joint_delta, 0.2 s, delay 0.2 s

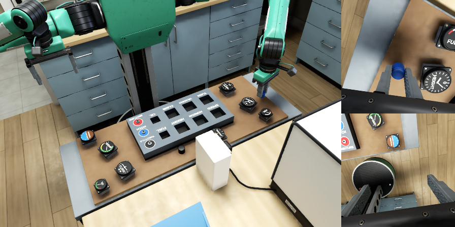R joints 117 82 -87 125 -69 112 -133, 386 -405 295, 0 0 -100, 0 -100 0, 110. L joints 102 51 -115 98 -85 73 -121, 603 319 55, 0 0 -100, 26 -97 0, 24. Torso joints 622. Base. Camera 1215 -342 810, -65 26 -71, 44 90 -7

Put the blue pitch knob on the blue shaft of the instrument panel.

R501500500499501501500500 L526418524528529524602476 B500500500
